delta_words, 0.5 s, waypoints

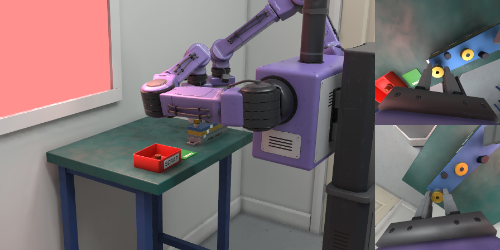R 120 449 1708, 0 100 0, -95 0 -30, 29. L 33 449 1579, 0 100 0, 95 0 30, 29. Base. Camera 538, 0 29 96, 100 -1 0

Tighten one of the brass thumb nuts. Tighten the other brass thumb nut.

R near 1 ccw 51 open 15 L left 1 away 1 ccw 51 open 10 B500500500
